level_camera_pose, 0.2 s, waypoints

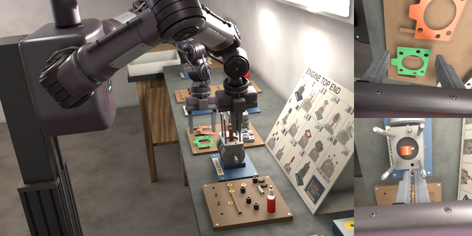R 124 486 1084, -2 98 18, 99 0 11, 4. L 30 591 1326, -5 97 -22, 99 8 12, 70. Base. Camera 630, -4 38 93, 99 11 0
R531622521498598518599500511004 L508648581495597478599508512070 B500500500

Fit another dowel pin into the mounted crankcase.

R531628521499598519599499510000
